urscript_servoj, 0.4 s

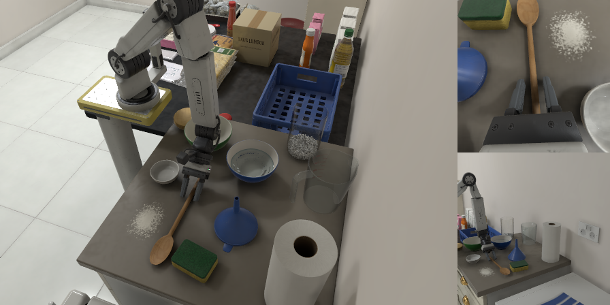R joints 17 41 135 -104 49 -5, 380 -228 17, 0 -77 -64, -100 0 0, 30. Camera 669 -714 769, -23 65 -72, 94 33 0
servoj([0.2985, 0.7200, 2.3532, -1.8156, 0.8532, -0.0849])
rq_move(143)

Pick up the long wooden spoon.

servoj([0.2985, 0.7314, 2.3494, -1.8224, 0.8556, -0.0744])
